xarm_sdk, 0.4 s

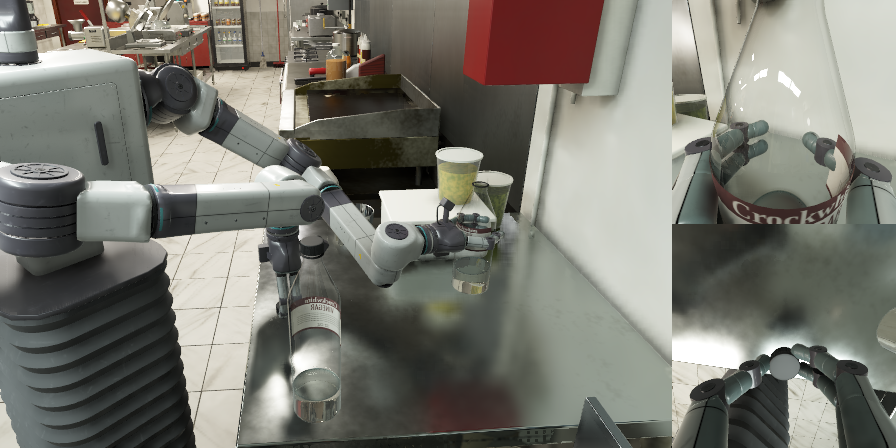R 381 239 84, -1 0 -100, 84 -54 -1, 23, tips 0 -22 145, 12 16 146, -12 20 147. L 597 636 163, 45 89 -5, 89 -45 0, 36, tips 0 28 142, 12 -24 144, -12 -25 144. Camera 1015 -336 648, -60 68 -42, 75 66 -1
right.set_servo_cartesian([381.4, 238.7, 83.6, -179.5, 0.2, 57.2])
right.set_gripper_position(153)
right.move_thumb(0.0, -21.7, 144.8)
right.move_index(11.5, 15.7, 146.0)
right.move_middle(-11.5, 20.4, 146.9)
left.set_servo_cartesian([597.4, 636.3, 162.7, -177.9, -87.2, 61.4])
left.set_gripper_position(241)
left.move_thumb(0.0, 28.4, 142.5)
left.move_index(11.5, -24.2, 143.6)
left.move_middle(-11.5, -24.7, 143.7)

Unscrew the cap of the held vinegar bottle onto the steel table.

right.set_servo_cartesian([381.9, 239.5, 29.5, -179.7, -0.2, 53.8])
right.set_gripper_position(48)
right.move_thumb(0.0, 1.2, 135.6)
right.move_index(11.5, 1.0, 140.0)
right.move_middle(-11.5, -2.1, 137.9)
left.set_servo_cartesian([630.1, 719.4, 161.5, -176.8, -87.1, 66.7])
left.set_gripper_position(140)
left.move_thumb(0.0, 3.3, 134.0)
left.move_index(11.5, -6.0, 139.4)
left.move_middle(-11.5, -5.5, 138.6)
